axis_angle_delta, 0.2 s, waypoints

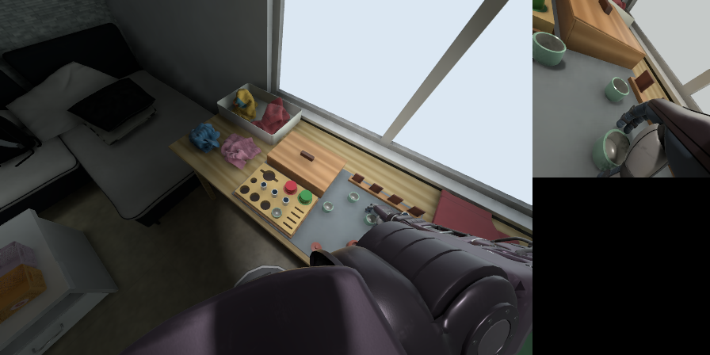R 199 -532 785, -1 0 -100, 94 -35 -1, 59, tips 13 4 105, 20 74 105, 5 75 105, -8 34 55, -18 33 50. Base. Head -21 57. Camera 114 -28 1510, 51 -19 -84, -35 -94 0

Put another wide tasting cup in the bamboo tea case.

position: 0.0 0.0 0.0; rotation: 0.44 0.16 -0.88 0.1; gripper: 5.2; thumb: 0.0 0.4 0.0; index: 0.0 -0.4 0.0; middle: 0.0 -0.5 0.0; ring: 0.0 0.0 0.0; little: 0.1 0.0 -0.1
head: 0.1 0.0
